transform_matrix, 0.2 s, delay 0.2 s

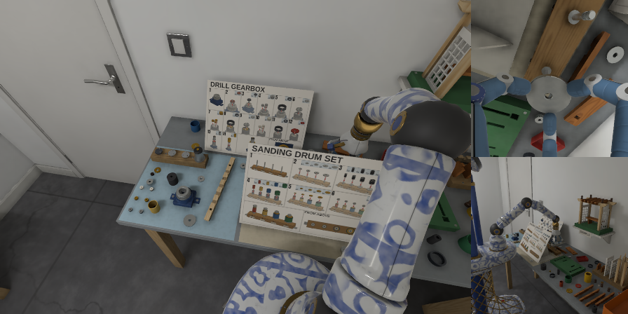R 601 -117 116, 5 0 -100, 100 -4 5, 47, tips 0 -32 135, 27 15 133, -27 16 133. Base. Camera 15 166 781, 61 13 -78, 20 -98 0
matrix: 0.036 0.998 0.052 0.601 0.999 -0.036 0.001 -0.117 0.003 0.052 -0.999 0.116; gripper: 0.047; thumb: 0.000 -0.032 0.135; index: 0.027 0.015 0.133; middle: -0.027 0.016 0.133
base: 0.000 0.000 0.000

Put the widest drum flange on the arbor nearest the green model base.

matrix: 0.035 0.998 0.054 0.601 0.999 -0.035 0.000 -0.116 0.002 0.054 -0.999 0.085; gripper: 0.032; thumb: 0.000 -0.029 0.133; index: 0.022 0.013 0.131; middle: -0.023 0.012 0.131
